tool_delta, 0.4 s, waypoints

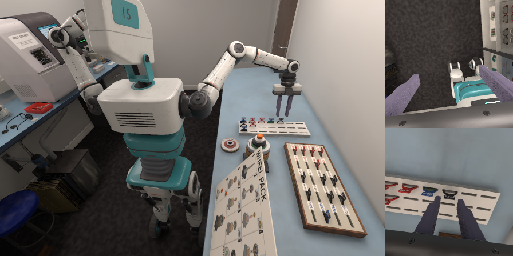R 443 613 825, -3 98 -19, 99 0 -16, 36. L -349 267 991, 0 100 0, 98 0 -20, 128. Base. Camera 700, -7 62 78, 99 11 0

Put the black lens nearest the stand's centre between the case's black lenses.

R504501524500501500501 L500500500 B500500500
